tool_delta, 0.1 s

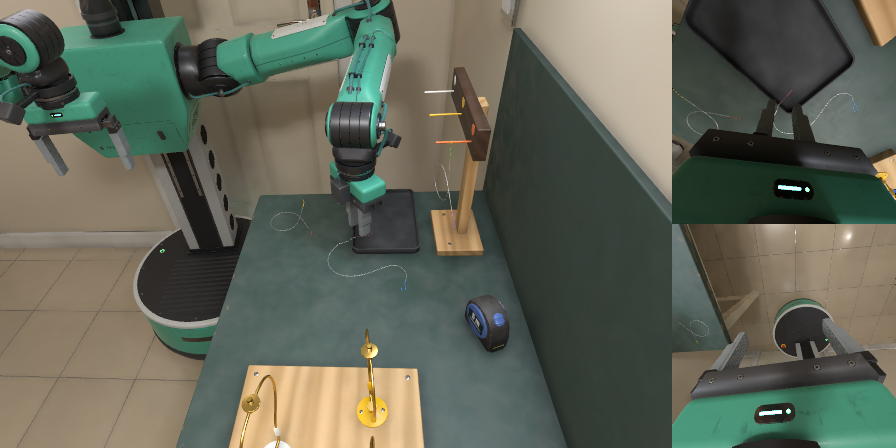R -455 368 617, 0 100 0, -100 0 -4, 110. L 4 523 594, 0 100 0, 52 0 -85, 25. Camera 575, -5 66 75, 100 8 0

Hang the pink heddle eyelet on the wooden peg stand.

R500500500500500500500 L500499503500499509489
